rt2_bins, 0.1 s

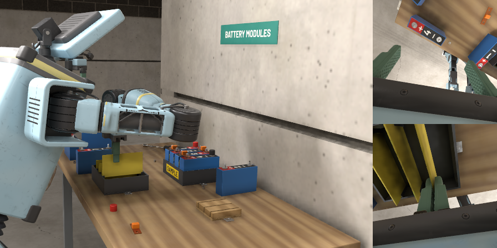R 317 -101 112, 0 0 -100, -30 -95 0, 2. L 426 384 321, 0 0 -100, 0 -100 0, 110. Base. Camera -476 -1334 495, 66 73 -17, 74 -67 3

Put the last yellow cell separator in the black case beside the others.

0 128 128 124 128 128 128 255 128 128 128 128 128 128 0 128 128 128
